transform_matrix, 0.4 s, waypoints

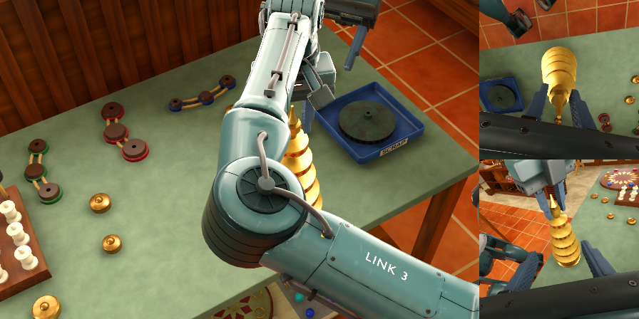R 450 -178 286, -6 86 -50, 100 7 0, 70. L 441 -32 262, 0 1 -100, 79 61 0, 35. Base. Camera 195 504 891, 35 -54 -77, -87 -49 -5
right matrix: -0.031 0.998 -0.059 0.450 0.502 0.067 0.862 -0.178 0.864 -0.003 -0.503 0.286; gripper: 0.070
left matrix: -0.610 0.793 -0.005 0.441 0.793 0.610 0.006 -0.032 0.007 0.000 -1.000 0.262; gripper: 0.035
base: 0.000 0.000 0.000

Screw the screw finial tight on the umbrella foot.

left matrix: -0.999 0.047 -0.007 0.441 0.047 0.999 0.000 -0.032 0.007 -0.001 -1.000 0.262
